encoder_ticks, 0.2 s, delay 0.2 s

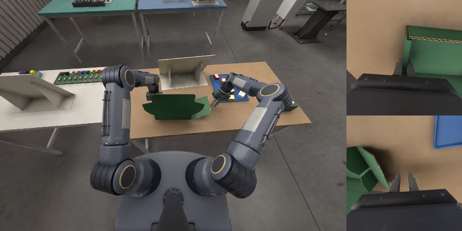R joints 30 64 24 59 -27 75 -2, 543 -306 54, -25 31 -92, -7 -95 -31, 21. L joints -9 67 -8 68 -12 63 15, 537 130 43, -26 0 -97, 1 -100 0, 9. Torso joints 579. Base. Head 0 60. Camera 41 -1 775, 49 0 -87, 0 -100 0
2390,2780,2316,2719,1737,2900,2029,21,1950,2816,1961,2817,1910,2761,2221,9,579,0,0,2048,2049,2733

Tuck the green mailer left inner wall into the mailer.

2405,2752,2398,2777,1817,2903,2069,49,1951,2814,1962,2817,1910,2761,2220,9,578,0,0,2048,2049,2732
